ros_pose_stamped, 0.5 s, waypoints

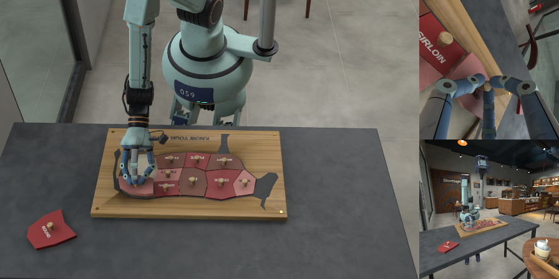R 529 1 53, 77 23 -59, 54 -74 41, 11, tips 0 -16 146, 8 5 144, -14 8 147. Base. Camera 1297 482 1194, -64 -22 -74, -32 95 0
pose: {position: {x: 0.5291, y: 0.0013, z: 0.0528}, orientation: {x: 0.817, y: 0.359, z: 0.447, w: 0.056}}
gripper: {position: 0.0113}
thumb: {thumb_x: 0.0000, thumb_y: -0.0156, thumb_z: 0.1465}
index: {index_x: 0.0081, index_y: 0.0048, index_z: 0.1442}
middle: {middle_x: -0.0140, middle_y: 0.0075, middle_z: 0.1467}
base: {forward: 0.0000, left: 0.0000, turn_left: 0.000}

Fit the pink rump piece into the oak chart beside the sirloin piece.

pose: {position: {x: 0.5293, y: 0.0013, z: 0.0416}, orientation: {x: 0.817, y: 0.359, z: 0.447, w: 0.056}}
gripper: {position: 0.0002}
thumb: {thumb_x: 0.0000, thumb_y: -0.0084, thumb_z: 0.1434}
index: {index_x: 0.0070, index_y: 0.0038, index_z: 0.1437}
middle: {middle_x: -0.0072, middle_y: -0.0008, middle_z: 0.1424}
base: {forward: -0.0001, left: 0.0002, turn_left: 0.000}
